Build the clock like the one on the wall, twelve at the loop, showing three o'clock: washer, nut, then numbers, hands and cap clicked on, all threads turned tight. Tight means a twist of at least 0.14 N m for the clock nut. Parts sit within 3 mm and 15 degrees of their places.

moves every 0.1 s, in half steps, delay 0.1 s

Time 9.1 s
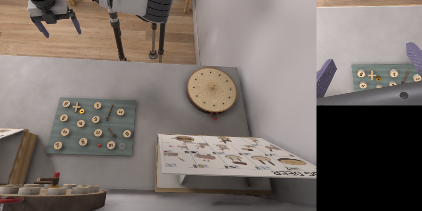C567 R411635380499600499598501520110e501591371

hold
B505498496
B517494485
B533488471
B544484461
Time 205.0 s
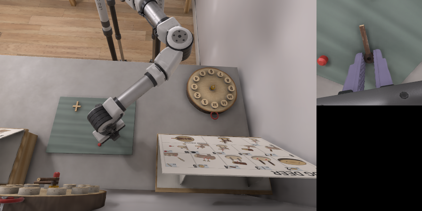C567 R460689292500600500574500567015e524617358

R568420536500476500500e560458549
R599440553502474500500e580468572
R621464562502474500500
R629488569502474500500
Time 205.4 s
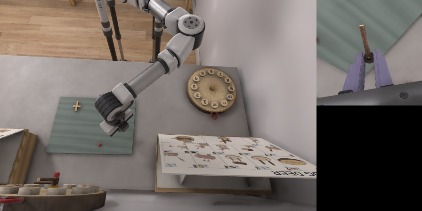C567 R472675298500600499564500577015e533611366

R631500569500474500500
R631500569500474500500
R629498567502474500500
R629500567502474500500
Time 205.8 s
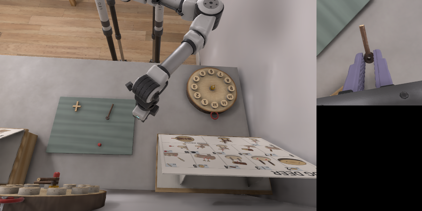C567 R501673313500600499547501588015e553609393

R629500567502476500500
R629502569500476500500
R629500569500474498500
R631500567500474498500
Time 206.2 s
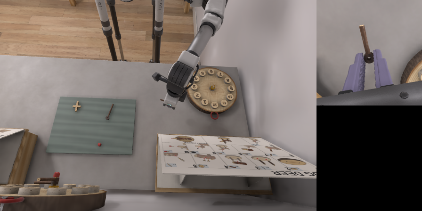C567 R527673327499600500531501595015e560608415

R631500567500474500500
R629500567500474500500
R629500567500474500500e502510580
R625500565502476500500e499508566
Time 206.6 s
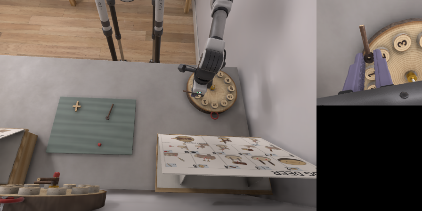C567 R553673340500600499513501599015e561608433

R605504554502478500500
R580504542500482498500
R549508525500490498500
R527508513
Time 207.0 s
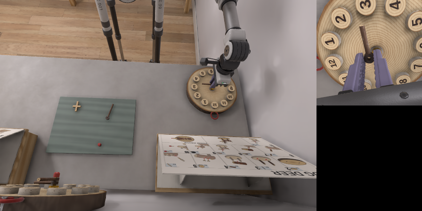C567 R573674351500600500499500600015e561610441

hold
hold
hold
R500500500
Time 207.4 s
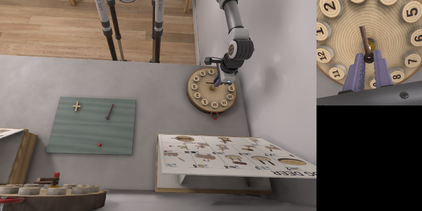C567 R575675351500600500499500600015e561610441

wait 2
R500516500
R502530500
R502534500
R500524500
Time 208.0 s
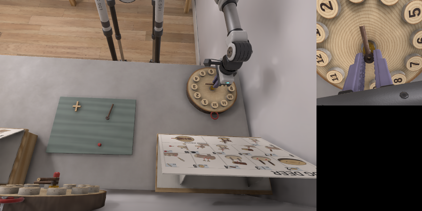C567 R576679351500600500499500600015e561612441

R500518500
R500516500
R500510500
hold
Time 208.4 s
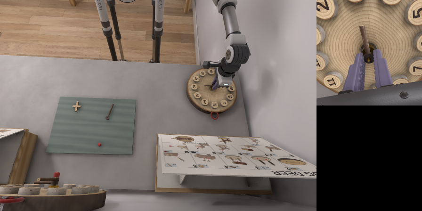C567 R575682352500600500499500600015e561613441

hold
R498504500
R498502498
hold
R500502498
R502500500
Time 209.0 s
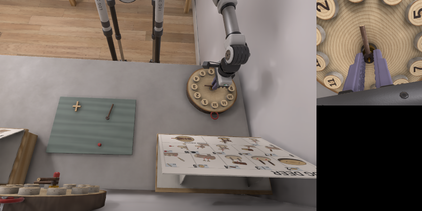C567 R575682351500600500499500600015e561613441

hold
R502500502
R500500504
hold
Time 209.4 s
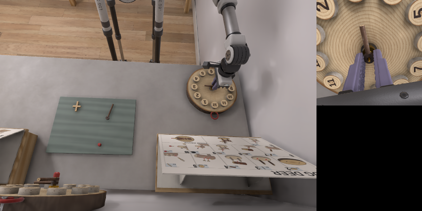C567 R575682351500600500499500600015e561613441

R498500502
R500502500
R500504500
hold
R500502500
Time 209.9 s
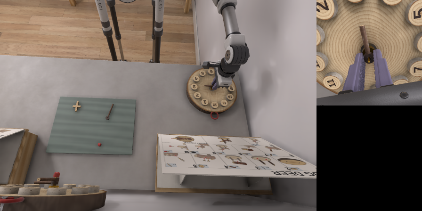C567 R575682352500600500499500600015e561613441

hold
hold
R500514500
R500526500
R500526500
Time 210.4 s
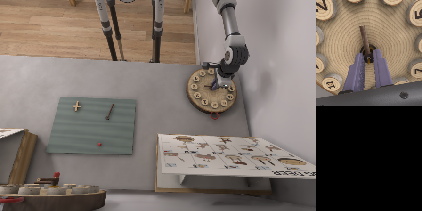C567 R575684352500600500499500600015e561614441

R500524500
R500520500
R500520500
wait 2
R500508500
R500500500
R500498500
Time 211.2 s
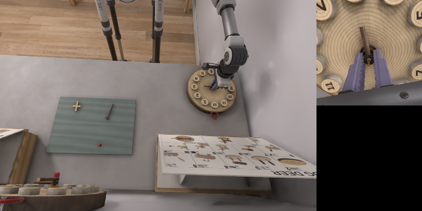C567 R575684351500600500499500600015e561614441

hold
R500498500
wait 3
R500502500500498500510
R500502500500498500508
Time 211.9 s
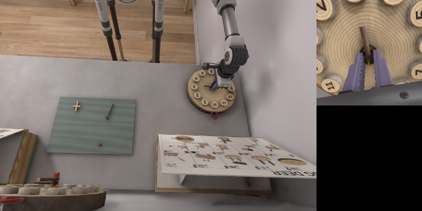C567 R575684352500600500499500600015e561614441

hold
hold
hold
hold
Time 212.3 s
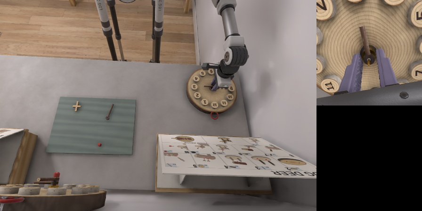C567 R575684352500600500498500600023e561614441

R500498500
R500486500
R500476500
R500480500
hold
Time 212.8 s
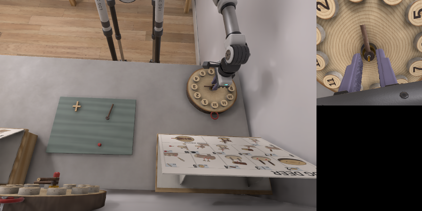C567 R575681351500600500498500600023e561612441

R500500500
R500500500500500500486
hold
hold
hold
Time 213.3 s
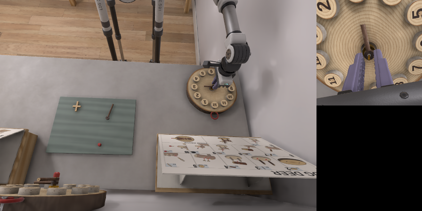C567 R575681351500600500498500600007e561612441

R500502500
R500508500
R500516500
R500524500
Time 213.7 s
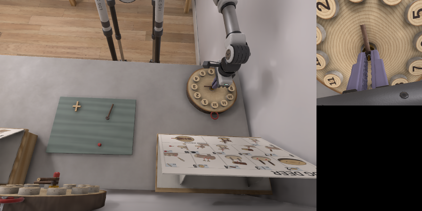C567 R575681351500600500498500600007e561613441

R500530500
R498532500
hold
hold
R500512500
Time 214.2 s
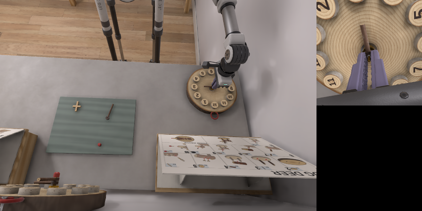C567 R575682351501600499498501600007e561613441

R500496500
R500492500
R500492500500500500515
hold
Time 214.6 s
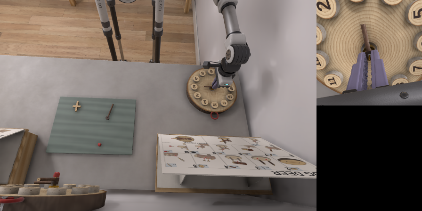C567 R575681351500600500498500600007e561612441

hold
hold
hold
hold
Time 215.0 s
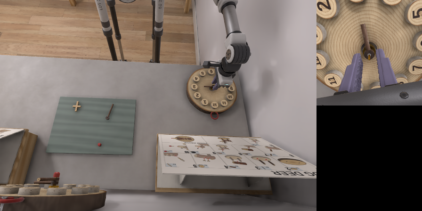C567 R575681351500600500498500600022e561612441

R500502500
R500510500
R498518500500500500484
R498516500
hold
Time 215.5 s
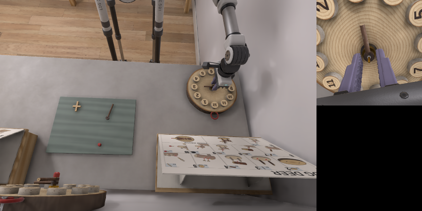C567 R575683351500600500498500600022e561613441

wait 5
R502498500
hold
hold
hold
